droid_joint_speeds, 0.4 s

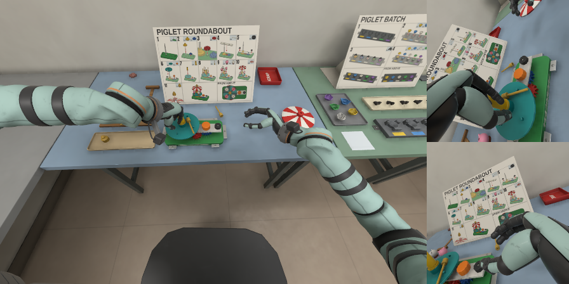R joints 22 42 -18 122 55 -43 92, 509 -106 135, 17 92 -34, 98 -18 0, 34, tips 13 16 105, 20 63 106, 6 63 106. L joints 87 70 -78 130 69 -69 74, 484 128 136, 13 8 -99, -82 57 -6, 6, tips 13 -26 104, 13 -52 105, 5 -37 63. Torso joints 192. Base. Head 1 46. Camera 169 1 518, 54 1 -84, 2 -100 0

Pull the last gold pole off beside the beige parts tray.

[0.00, 0.00, 0.00, 0.00, 0.00, 0.00, 0.00, 0.57, 0.000, 0.000, 0.000, 0.000, 0.000, 0.000, 0.000, 0.000, 0.000, -0.01, -0.20, -0.07, -0.05, -0.31, -0.01, -0.44, 0.91, 0.000, 0.000, 0.000, 0.000, 0.000, 0.000, 0.000, 0.000, 0.000, 0.000, 0.000, 0.000, 0.000, 0.00, 0.00]
